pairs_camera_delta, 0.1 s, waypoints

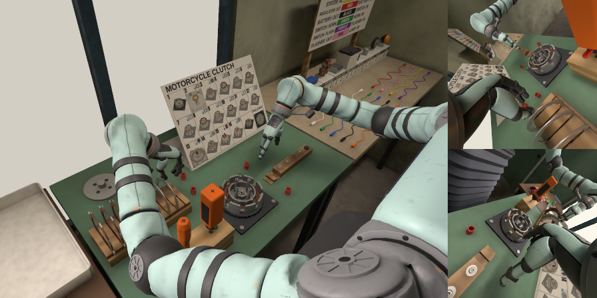R 145 2 923, -6 76 65, -66 46 -60, 58, tips 13 -9 104, 13 87 105, 5 36 63. L -145 68 774, -9 75 66, -75 38 -54, 18, tips 13 -24 104, 20 -55 105, 5 -54 105. Base. Camera 709, 6 -76 -65

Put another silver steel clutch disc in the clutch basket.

R: position x=+1 y=+0 z=+0 rotation rx=-0.3 ry=-0.1 rz=+0.1 grip=+1 thumb thumb_x=+1 thumb_y=-1 thumb_z=-1 index index_x=+0 index_y=+0 index_z=+0 middle middle_x=+0 middle_y=+0 middle_z=+0 | L: position x=-14 y=+1 z=-1 rotation rx=-0.4 ry=-1.3 rz=-3.1 grip=+1 thumb thumb_x=+0 thumb_y=-1 thumb_z=+1 index index_x=+0 index_y=+0 index_z=+0 middle middle_x=+0 middle_y=+0 middle_z=+0 | base forward=+0 left=+0 turn_left=+0.0
